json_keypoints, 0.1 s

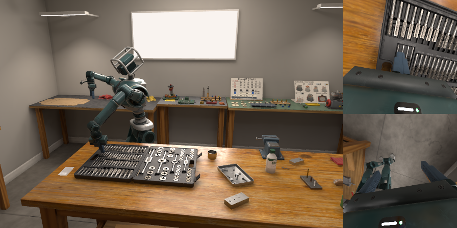R 301 -368 240, 0 1 -100, 0 -100 -1, 110. L 397 474 46, -25 -25 -94, -81 58 6, 0. Base. Camera 658 2021 756, -43 -86 -29, -89 45 -1
{"right": {"points": [301.6, -368.7, 360.1, 301.4, -302.8, 240.6, 301.4, -432.8, 239.7]}, "left": {"points": [426.4, 504.2, 158.4, 388.5, 479.7, 46.8, 404.7, 468.2, 45.6]}, "base": [0.0, 0.0, 0.000]}

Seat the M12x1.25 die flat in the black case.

{"right": {"points": [300.9, -368.7, 360.6, 300.9, -302.8, 241.1, 300.9, -432.8, 240.2]}, "left": {"points": [419.0, 508.6, 179.7, 386.9, 480.1, 67.2, 403.2, 468.6, 67.2]}, "base": [0.1, 0.0, 0.000]}
